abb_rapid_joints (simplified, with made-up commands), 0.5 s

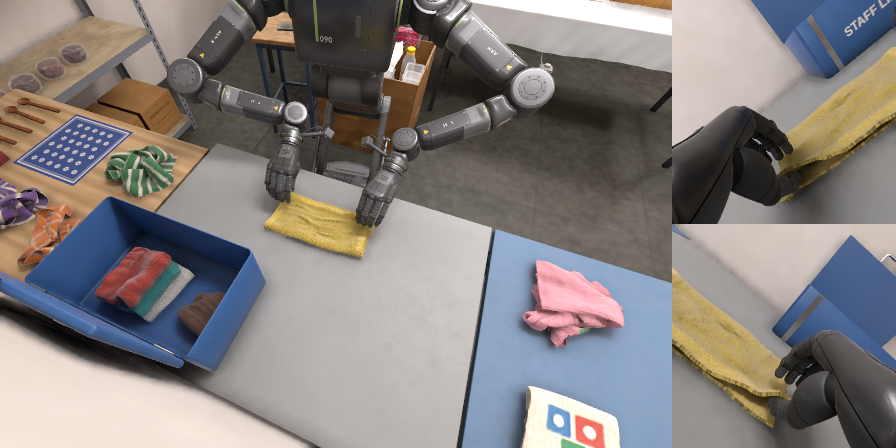R joints 66 31 -104 119 -13 -87 101, 463 -58 814, 50 3 -87, 87 4 50, 22, tips 15 28 124, 21 65 126, 4 65 125, -12 66 122, -28 68 109. L joints 65 58 -100 120 -19 -48 97, 485 165 813, 48 -15 -87, -83 26 -50, 22, tips 15 -28 124, 21 -65 126, 4 -65 125, -13 -65 121, -28 -68 109. Torso joints 265. Base. Camera 964 209 1514, -53 -13 -84, -24 97 0
T_ROB_R: MoveAbsJ [65.5,31.5,-103.7,119.1,-12.5,-86.8,101.0], v10, fine, tool0;
T_ROB_R: g_MoveTo 22.1;
T_ROB_R: Set_thumb [15.1,28.2,124.2];
T_ROB_R: Set_index [20.7,65.3,125.7];
T_ROB_R: Set_middle [4.1,65.4,125.3];
T_ROB_R: Set_ring [-12.4,65.9,121.6];
T_ROB_R: Set_little [-27.6,68.0,109.0];
T_ROB_L: MoveAbsJ [64.7,57.7,-99.7,119.6,-19.0,-48.2,97.5], v10, fine, tool0;
T_ROB_L: g_MoveTo 22.3;
T_ROB_L: Set_thumb [15.0,-27.9,124.2];
T_ROB_L: Set_index [20.6,-65.4,125.5];
T_ROB_L: Set_middle [4.3,-65.1,125.3];
T_ROB_L: Set_ring [-12.6,-65.4,121.4];
T_ROB_L: Set_little [-27.7,-68.1,109.3];
Set_torso [264.8];
Set_base [0.0,0.0,0.0];

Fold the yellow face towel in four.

T_ROB_R: MoveAbsJ [64.2,31.9,-104.8,123.0,-14.3,-90.6,101.0], v50, fine, tool0;
T_ROB_R: g_MoveTo 22.5;
T_ROB_R: Set_thumb [15.2,27.4,124.4];
T_ROB_R: Set_index [21.2,65.7,125.1];
T_ROB_R: Set_middle [4.1,65.6,125.4];
T_ROB_R: Set_ring [-12.2,66.0,121.6];
T_ROB_R: Set_little [-27.4,67.8,108.7];
T_ROB_L: MoveAbsJ [64.3,60.6,-101.4,123.5,-21.4,-49.6,98.7], v50, fine, tool0;
T_ROB_L: g_MoveTo 22.5;
T_ROB_L: Set_thumb [14.8,-27.8,123.9];
T_ROB_L: Set_index [20.6,-65.3,125.5];
T_ROB_L: Set_middle [4.0,-65.8,124.7];
T_ROB_L: Set_ring [-12.6,-65.5,121.4];
Set_torso [266.2];
